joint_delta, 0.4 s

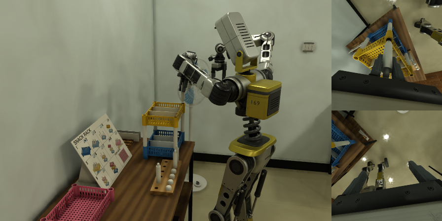R joints -21 133 29 113 -53 77 -143, 377 -277 389, 0 0 -100, 0 -100 0, 110. L joints 112 -7 -104 61 -74 100 -41, 479 -26 361, 7 29 -96, -97 26 0, 22. Torso joints 470. Base. Camera -735 1477 867, 63 -71 -32, -74 -67 -1

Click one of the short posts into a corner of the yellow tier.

L496500498502497496502478 B500500500
